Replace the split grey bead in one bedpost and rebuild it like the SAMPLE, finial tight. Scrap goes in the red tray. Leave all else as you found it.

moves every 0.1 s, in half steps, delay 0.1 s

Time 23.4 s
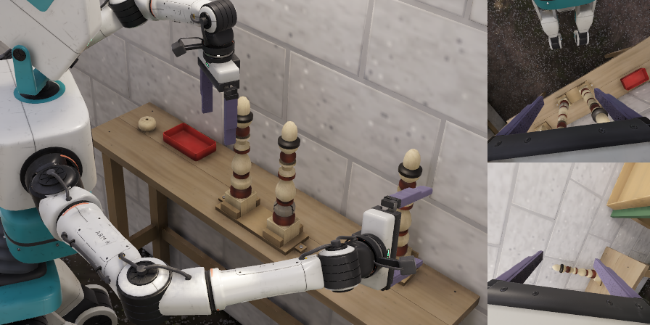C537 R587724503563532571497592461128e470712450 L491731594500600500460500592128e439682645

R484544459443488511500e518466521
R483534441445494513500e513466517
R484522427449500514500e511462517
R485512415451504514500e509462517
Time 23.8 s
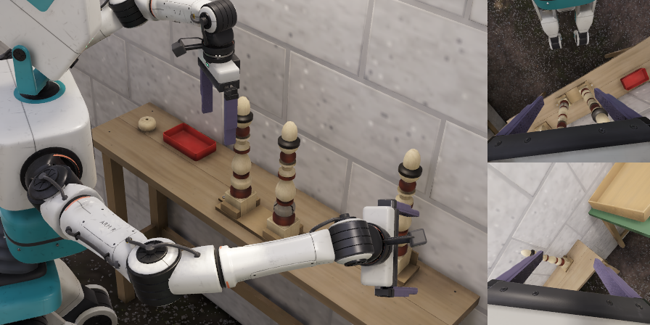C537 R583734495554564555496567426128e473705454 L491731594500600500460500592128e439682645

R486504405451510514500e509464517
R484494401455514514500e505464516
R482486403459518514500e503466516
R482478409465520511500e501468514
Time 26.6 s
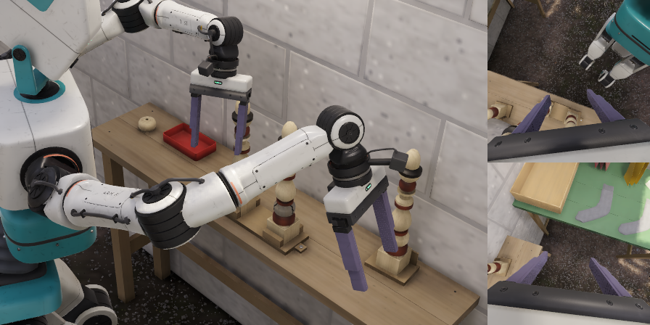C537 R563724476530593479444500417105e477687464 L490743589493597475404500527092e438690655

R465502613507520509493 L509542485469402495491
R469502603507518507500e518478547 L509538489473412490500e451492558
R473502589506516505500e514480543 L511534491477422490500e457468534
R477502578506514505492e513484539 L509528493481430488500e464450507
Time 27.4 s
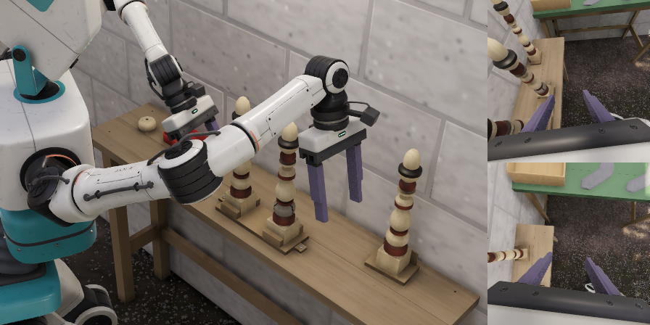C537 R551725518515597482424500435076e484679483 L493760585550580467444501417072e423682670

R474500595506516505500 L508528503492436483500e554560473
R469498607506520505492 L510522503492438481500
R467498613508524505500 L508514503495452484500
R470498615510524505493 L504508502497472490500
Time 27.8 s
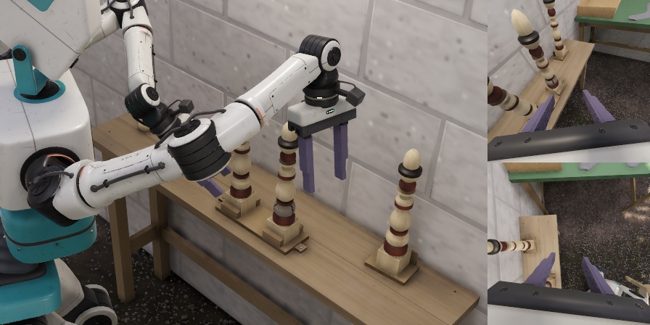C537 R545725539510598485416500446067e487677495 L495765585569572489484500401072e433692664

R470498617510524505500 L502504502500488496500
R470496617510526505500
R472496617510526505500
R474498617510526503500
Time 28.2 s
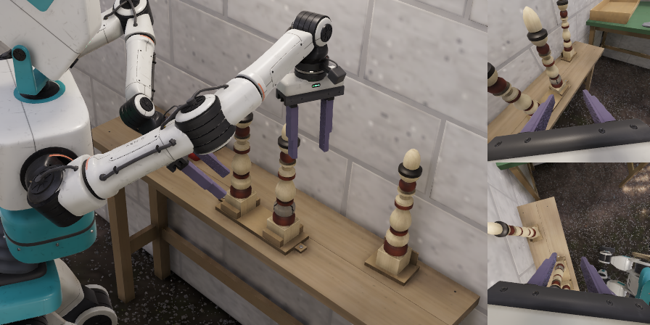C537 R539724561504599490408500461060e488677514 L495766586572570495493500400072e437694659

R476502616510528501500
R477504610510526501500
R480510598508524501500
R486518575506520501500
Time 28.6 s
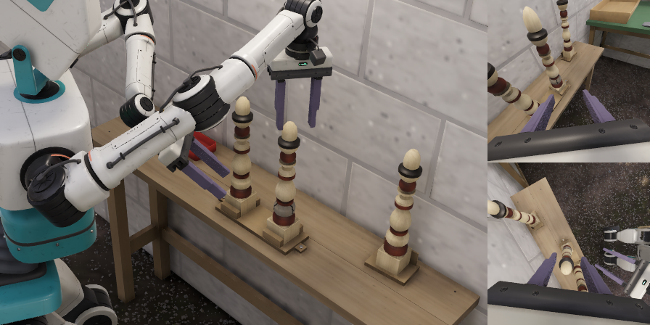C537 R533725589500600497402500483060e485680535 L495766586571570495493500400072e437694659

R492524547504512500500
R498520520
R501508506502502498500
hold
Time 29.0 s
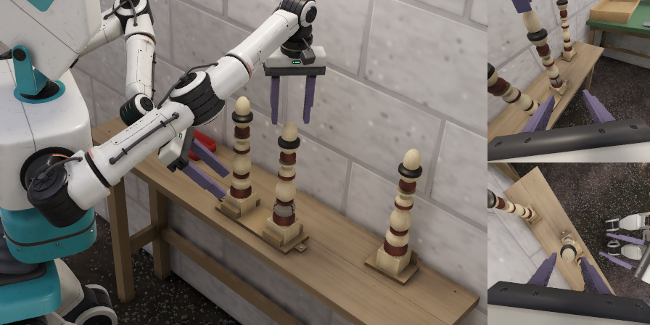C537 R531729598500600499400500491060e483684545 L495766586571570495493500400072e437694659

hold
hold
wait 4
R500512498500514500497
R500524498500530502494
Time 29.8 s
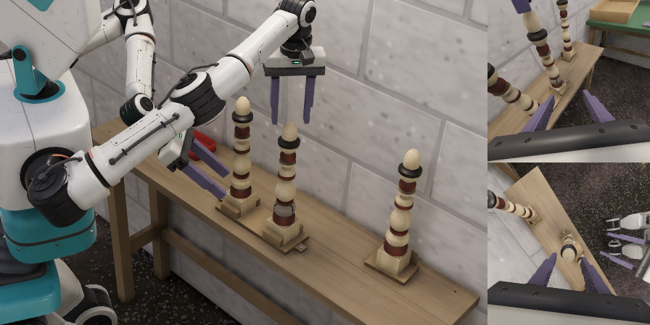C537 R531729598500600500400500491060e483683544 L495766586571570495493500400072e437694660

R502534500500542502500
R502538500500548500493
R500534500500544500500
R500526500502536500500
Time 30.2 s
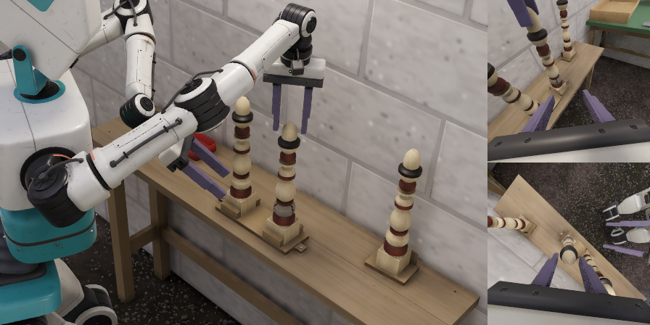C537 R531734598500600500401500515052e486685541 L495766586571570495493500400072e437694660

R500516500500522500500
R500506500500506500472
hold
hold
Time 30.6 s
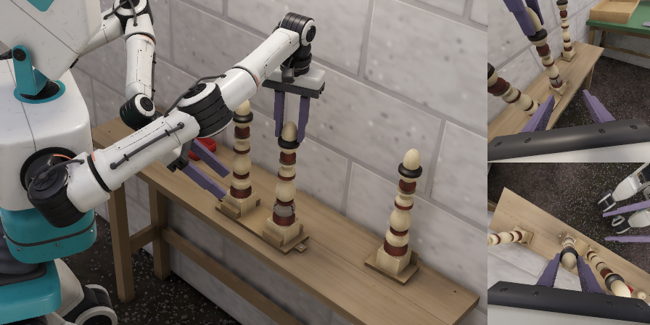C537 R531739598500600500407500537035e487685539 L495766586571570495493500400072e437694660

R500500500500500500500
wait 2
R500500500500452500500
R500500500500402500500
R500500500500384500500
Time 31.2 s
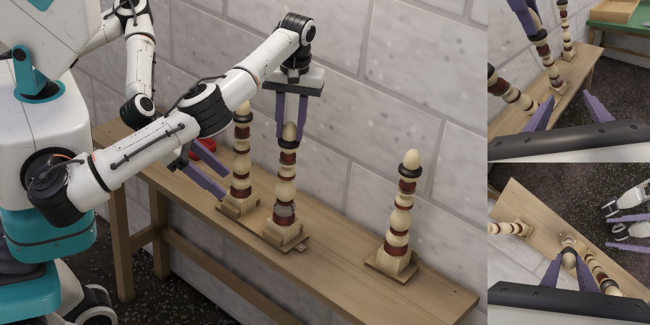C537 R531739598500600500401500513034e487686539 L495766586571570495493500400072e437694659

R500500500500384500500
R500500500500384500500
R500500500500384500500
R500500500500384500500
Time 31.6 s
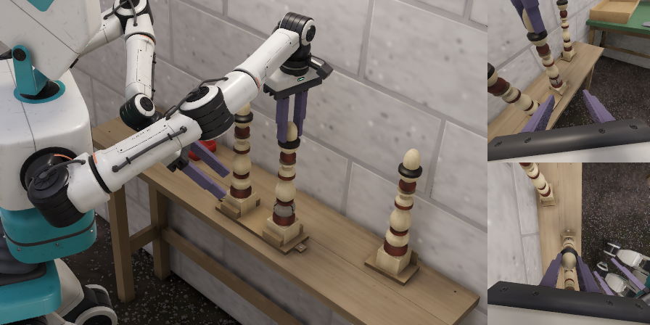C537 R531739598500600500427500432035e488687539 L495766586571570495493500400072e437694659

R500500500500384500500
R500500500500384500500e498498500
R500500500500384500500
R500500500500384500500
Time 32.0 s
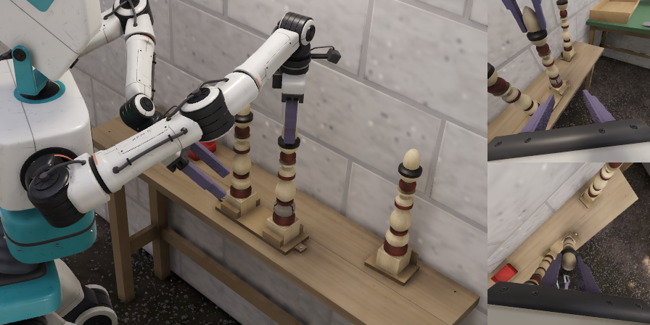C537 R531739598500600500505500400035e488688539 L495766586571570495493500400072e437694659

R500500500500384500500
R500500500500384500500
R500500498500384500500
R500500498500384500500
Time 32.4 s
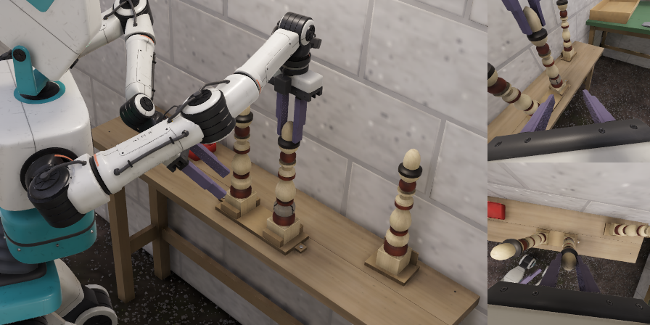C537 R531739598500600500580500440035e488688538 L495766586571570495493500400072e437694660

R500500500500384500500
R502500500500384500500
R502500500500384500500
R502500500500384500500
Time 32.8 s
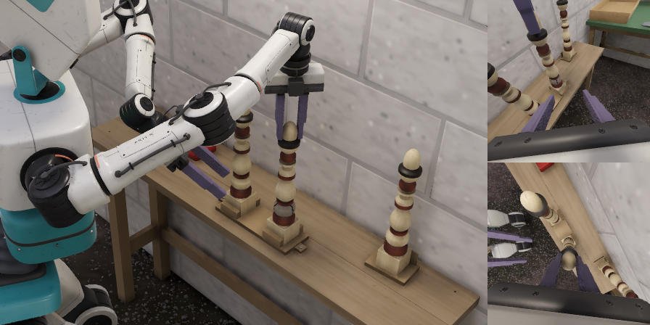C537 R531739598500600500597500524035e489690538 L495766586571570495493500400072e437694660

R502500500500384500500
R502500500500384500500
R502500500500384500500
R502500500500384500500
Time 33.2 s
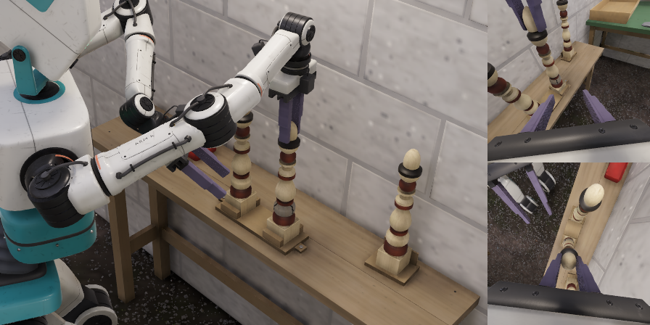C537 R531739598500600500554500584035e489691538 L495766586571570495493500400072e437694660

R502500500500384500500
R502500500500384500500
R502500500500392500510
R502500500500432500500
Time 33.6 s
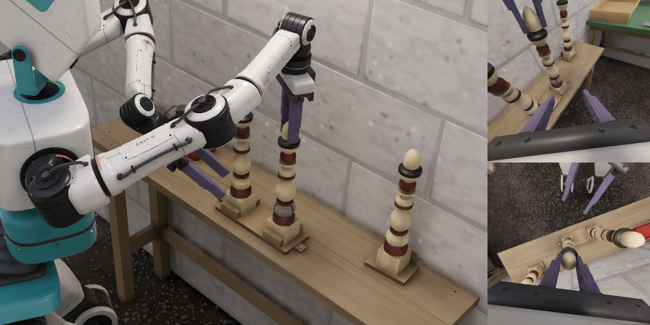C537 R531739598500600500460500592035e489691539 L495766586571570495493500400072e437694660

hold
R500500500500496500500
R498500500500508500500
R498500500500550500500
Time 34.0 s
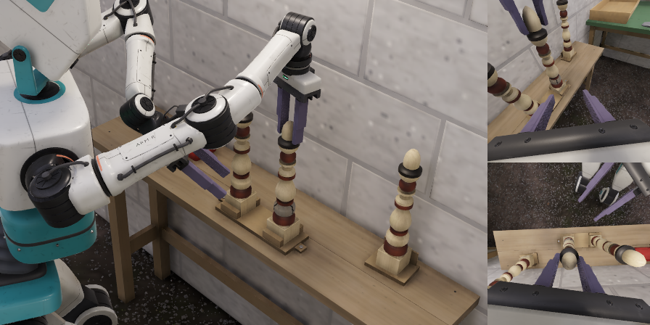C537 R531739598500600500443500582045e489692539 L495766586571570495493500400072e437694660

R500500500500594500500
R500500500500614500500
R500500500500618500500e498490496
R500500500500618500500
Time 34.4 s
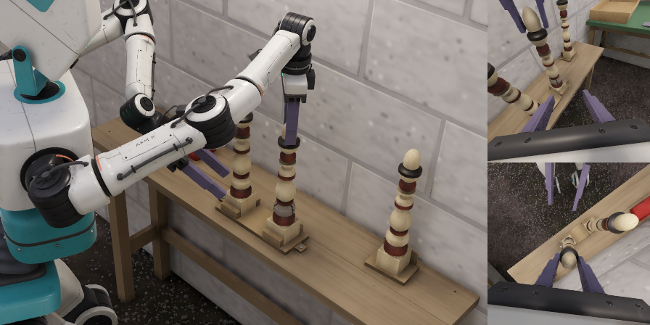C537 R531739598500600500508500600045e489691538 L495766586571570495493500400072e437694660

R500498500500618500500
R500500502500618500500
R500500500500618500500
R500500500500618500500
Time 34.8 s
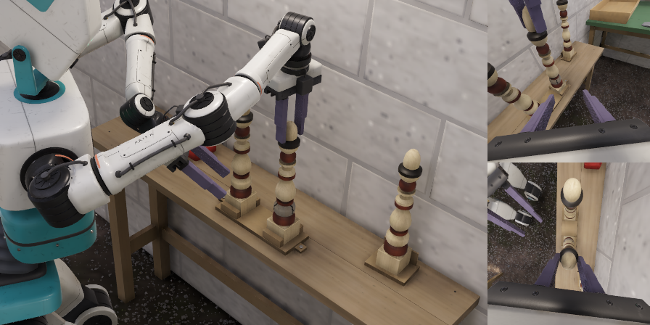C537 R531739598500600500583500556045e489690538 L495766586571570495493500400072e437694660

R500500500500618500500
R500500500500618500500
R500500500500618498500
R500500500500620498500
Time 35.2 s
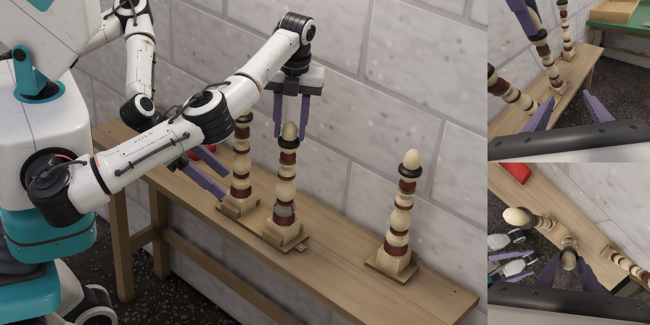C537 R531739598500600500598500482045e489689539 L495766586571570495493500400072e437694660

R500498500500620500500
R500498500500618500500
R500500500500618500500
R500500500500618500500
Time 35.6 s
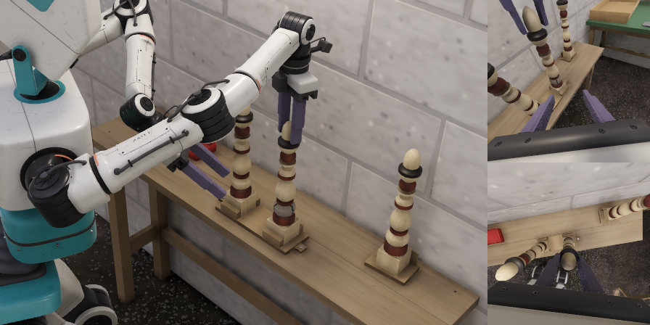C537 R531739598500600499537499407045e488688539 L495766586571570495493500400072e437694660

R500500500500618500500
R500500500500618500500e496488498
R500502500500618500500
R500500500500618500500
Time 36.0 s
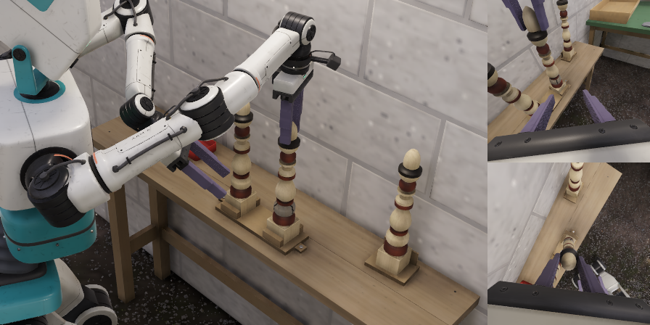C537 R531739598500600500450500413045e488687539 L495766586571570495493500400072e437694659

R500500500500618500500
R500500500500618500500
R500500500500610500479
R500500500500568500500
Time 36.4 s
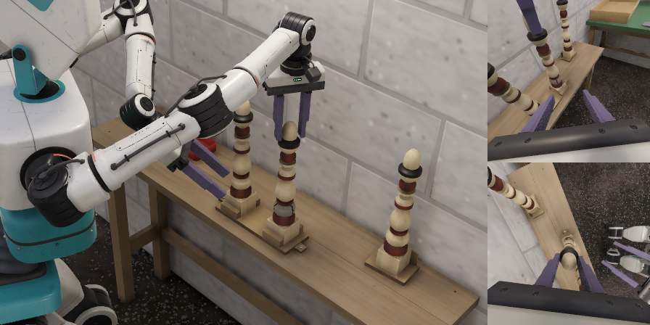C537 R531739598500600500401500484045e487686539 L495766586571570495493500400072e437694659

hold
hold
R500500500500500500500
hold
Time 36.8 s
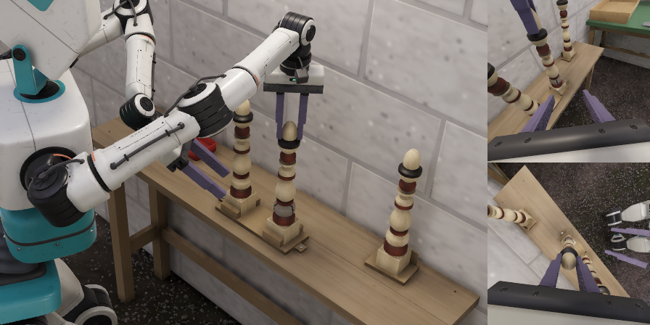C537 R531739598500600500400500503035e487685539 L495766586571570495493500400072e437694659

hold
hold
R500500500500450500500
R500500500500402500500
R500500500500384500500
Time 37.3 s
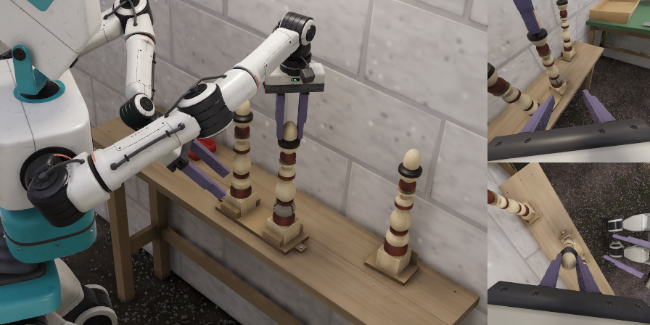C537 R531739598500600500402500478035e487686539 L495766586571570495493500400072e437694659

R500500500500382500500
R500500500500382500500
R500500500500382500500
R500500500500382500500
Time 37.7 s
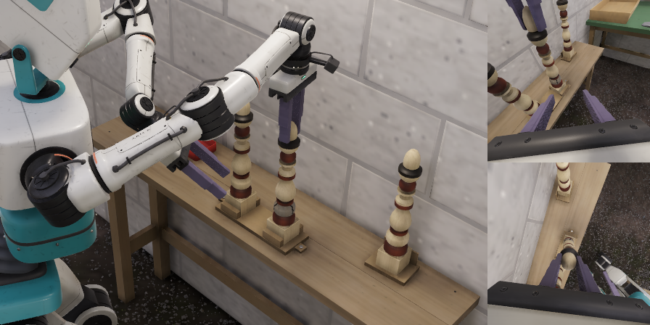C537 R531739598500600500455500411035e488687539 L495766586571570495493500400072e437694659

R500500500500382500500
R500500500500382500500
R500500500500380500500
R500500500500380500500
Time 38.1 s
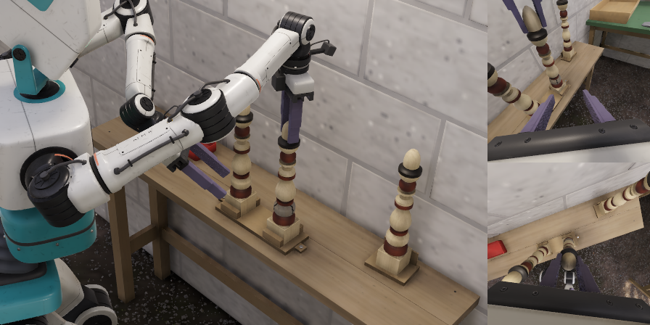C537 R531739598500600500542500409035e488688539 L495766586571570495493500400072e437694659

R500500500500382500500
R500500500500382500500
R500500498500382500500
R500500498500382500500
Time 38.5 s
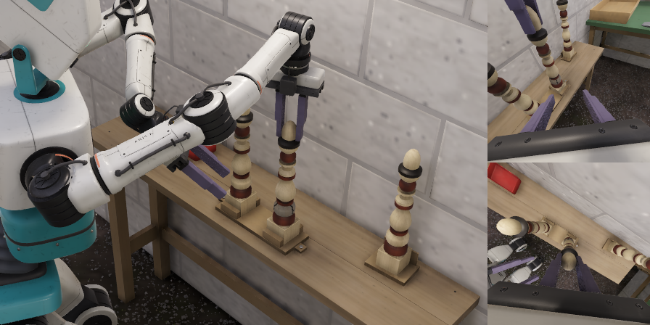C537 R531739598500600500597500476035e489689538 L495766586571570495493500400072e437694659

R500500500500382500500
R500500500500382500500
R502500500500382500500
R502500500500382500500
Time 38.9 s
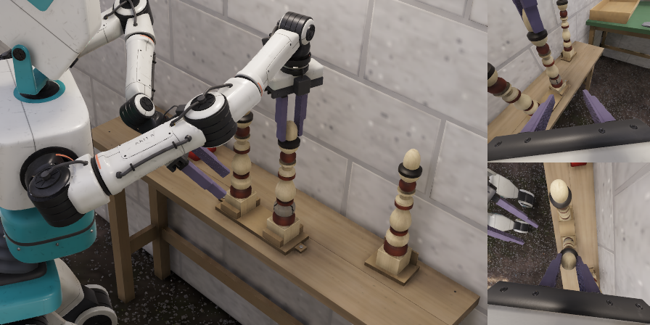C537 R531739598500600500580500560035e489690538 L495766586571570495493500400072e437694659

R502500500500382500500
R502500500500382500500 L500500500
R502500500500382500500
R502500500500382500500
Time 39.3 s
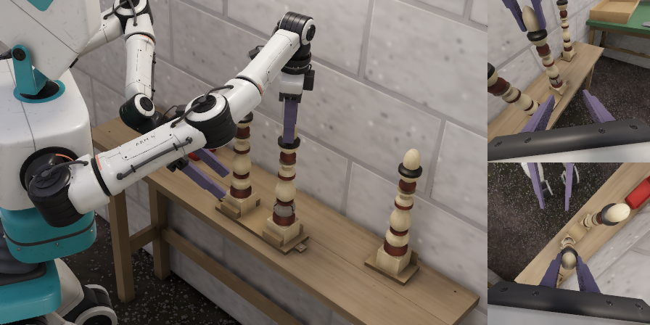C537 R531739598500600500514500599035e490691538 L495766586571570495493500400072e437694659

R502500500500390500510
R502500500500430500500
hold
hold
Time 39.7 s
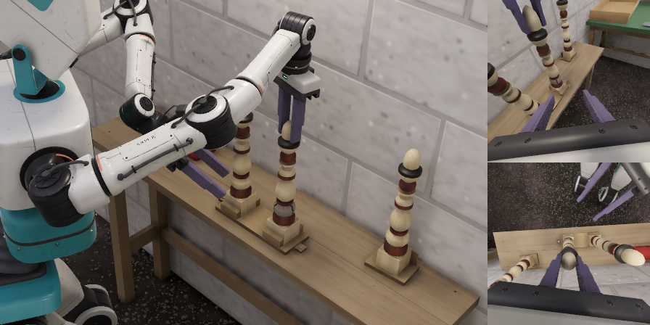C537 R531739598500600500442500582035e490692539 L495766586571570495493500400072e437694659

R500500500
hold
R500500500500508500500
R500500500500548500500e496490496
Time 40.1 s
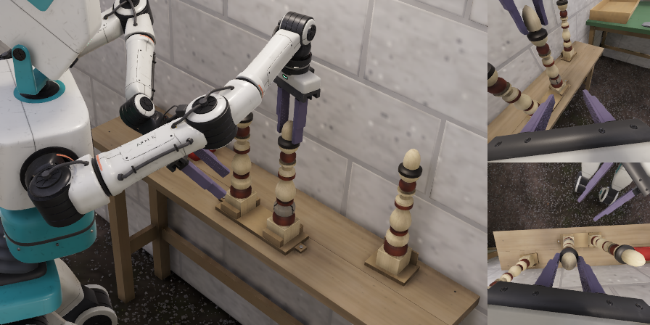C537 R531739598500600500443500582045e490692539 L495766586571570495493500400072e437694660

R500500500500594500500
R500498500500614500500
R500498500500618500500
R500500500500618500500
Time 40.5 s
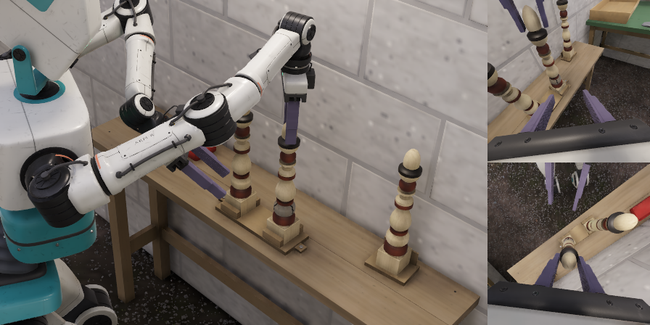C537 R531739598500600500508500600045e489690538 L495766586571570495493500400072e437694660

R500500500500618500500
R500500500500618500500
R500500500500618500500
R500500500500618500500
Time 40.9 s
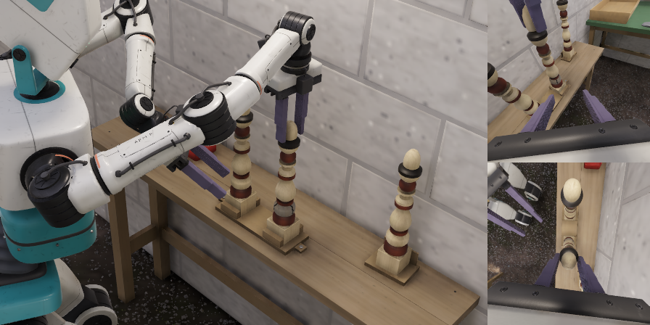C537 R531739598500600500583500556045e489690539 L495766586571570495493500400072e437694660

R500500500500618500500
R500500500500618500500
R500500500500618498500
R500500500500618498500
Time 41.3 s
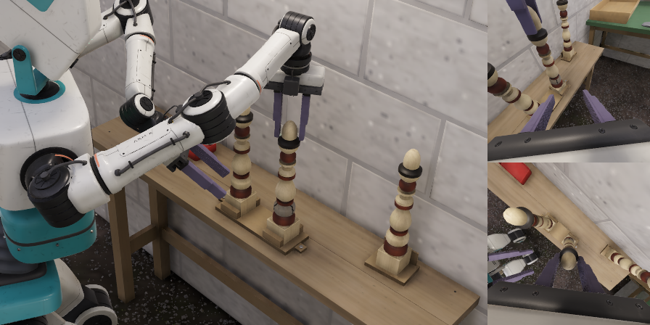C537 R531739598500600500596500471045e488689539 L495766586571570495493500400072e437694660

R500500500500618500500
R500500500500618500500
R500500500500618500500
R500500500500618500500
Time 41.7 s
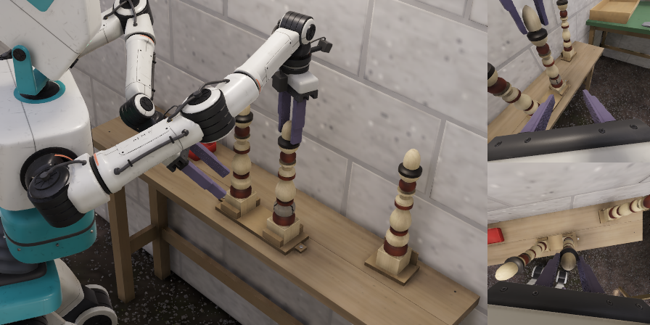C537 R531739598500600499547499412045e488688539 L495766586571570495493500400072e437694660

R500500500500618500500
R500500500500618500500
R500500500500618500500
R500500500500618500500e494488499
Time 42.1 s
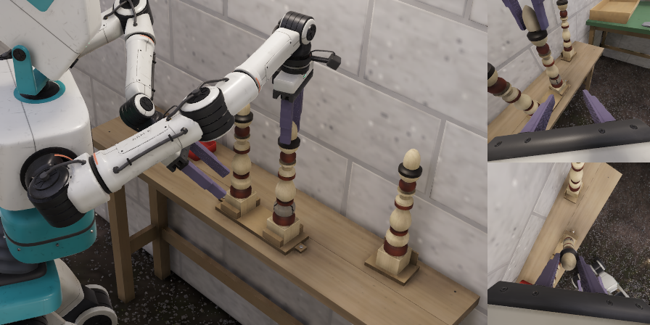C537 R531739598500600500461500408045e488688539 L495766586571570495493500400072e437694660

R500500500500620500500
R498498500500618500500
R498500500500610500479
R500500500500568500500
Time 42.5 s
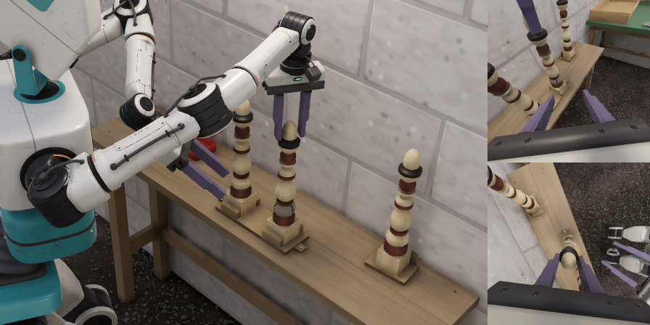C537 R531739598500600500401500483045e487686539 L495766586571570495493500400072e437694660

R500500500500524500500
R500500500
hold
hold
R500500500500450500500
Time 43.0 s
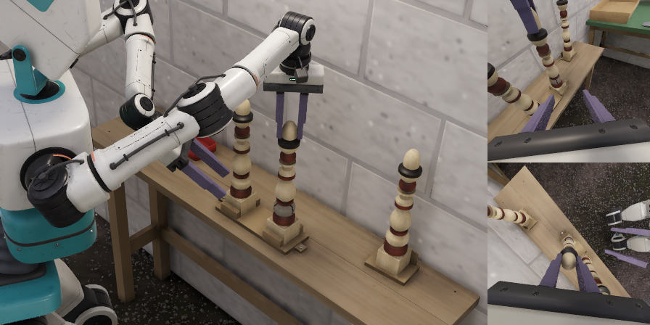C537 R531739598500600500400500504034e487685538 L495766586571570495493500400072e437694660

R500500500500400500500
R500500500500384500500
R500500500500382500500
R500500500500382500500
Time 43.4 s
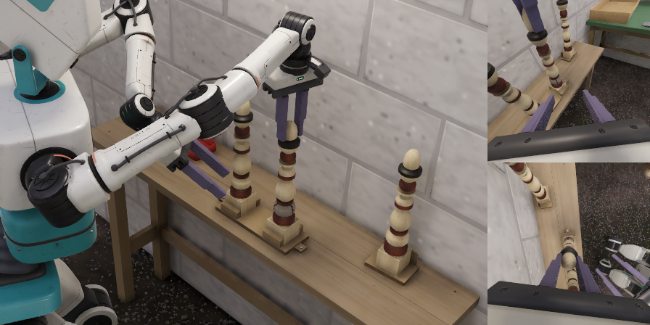C537 R531739598500600500421500439034e487686539 L495766586571570495493500400072e437694660

R500500500500382500500
R500500500500382500500
R500500500500382500500
R500500500500382500500
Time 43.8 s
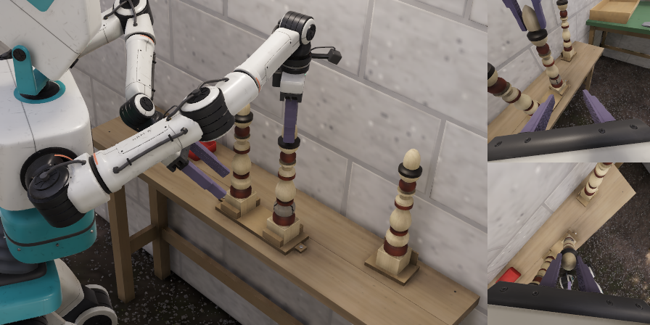C537 R531739598500600500498500400034e488687539 L495766586571570495493500400072e437694660

R500500500500382500500
R500500498500382500500
R500500498500382500500
R500500498500380500500
